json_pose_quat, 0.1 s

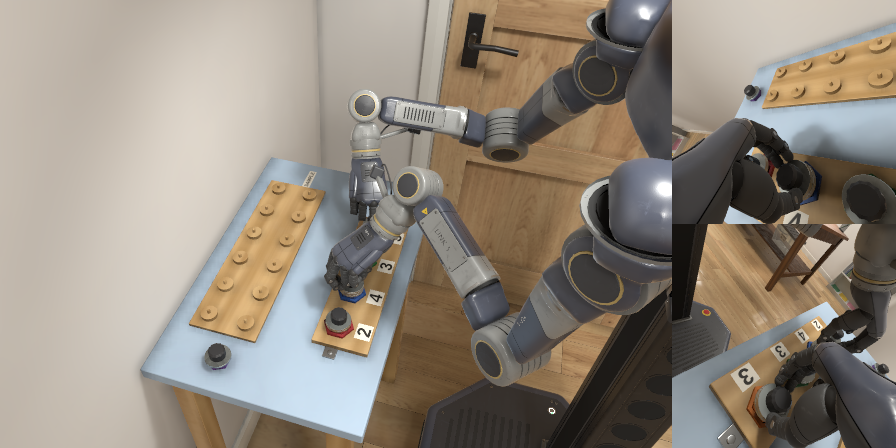R 443 -147 55, 0 -1 -100, -38 92 0, 32, tips 15 23 124, 24 70 125, 6 70 126, -10 41 65, -21 40 59. L 445 22 58, 1 -1 -100, -76 -65 0, 32, tips 15 -24 125, 24 -70 125, 6 -71 126, -10 -40 66, -21 -39 60. Base. Camera 257 710 935, 21 -67 -72, -95 -30 0
{"right": {"position": [0.443, -0.147, 0.055], "rotation": [0.002, 0.196, -0.981, 0.002], "gripper": 0.032, "thumb": [0.015, 0.023, 0.124], "index": [0.024, 0.070, 0.125], "middle": [0.006, 0.070, 0.126], "ring": [-0.010, 0.041, 0.065], "little": [-0.021, 0.040, 0.059]}, "left": {"position": [0.445, 0.022, 0.058], "rotation": [0.002, 0.907, -0.421, 0.004], "gripper": 0.032, "thumb": [0.015, -0.024, 0.125], "index": [0.024, -0.070, 0.125], "middle": [0.006, -0.071, 0.126], "ring": [-0.010, -0.040, 0.066], "little": [-0.021, -0.039, 0.060]}, "base": [0.000, 0.000, 0.000]}

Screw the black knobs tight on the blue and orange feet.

{"right": {"rotation": [0.001, 0.398, -0.918, -0.001], "thumb": [0.015, 0.024, 0.124], "ring": [-0.010, 0.040, 0.066], "little": [-0.021, 0.039, 0.059]}, "left": {"position": [0.444, 0.022, 0.058], "rotation": [0.000, 0.976, -0.219, -0.001], "thumb": [0.016, -0.024, 0.124], "index": [0.024, -0.071, 0.125], "ring": [-0.010, -0.040, 0.065], "little": [-0.021, -0.039, 0.059]}}
